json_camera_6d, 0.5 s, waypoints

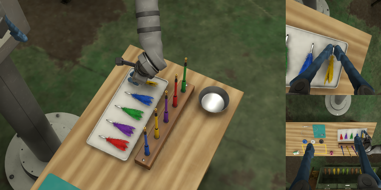R -324 -84 923, 5 49 87, 33 -83 45, 124. L -36 -67 1493, -27 17 95, 34 -90 26, 5. Camera 1292, -5 -49 -87
{"right": {"position": [-0.324, -0.084, 0.923], "rotation": [-0.943, -0.265, 0.200, 0.329, -0.831, 0.449], "gripper": 0.124}, "left": {"position": [-0.036, -0.067, 1.493], "rotation": [-0.901, -0.391, -0.187, 0.338, -0.904, 0.262], "gripper": 0.005}}

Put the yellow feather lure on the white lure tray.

{"right": {"position": [-0.324, -0.084, 0.923], "rotation": [-0.943, -0.266, 0.200, 0.329, -0.831, 0.448], "gripper": 0.124}, "left": {"position": [-0.037, -0.067, 1.492], "rotation": [-0.901, -0.392, -0.187, 0.338, -0.904, 0.262], "gripper": 0.015}}
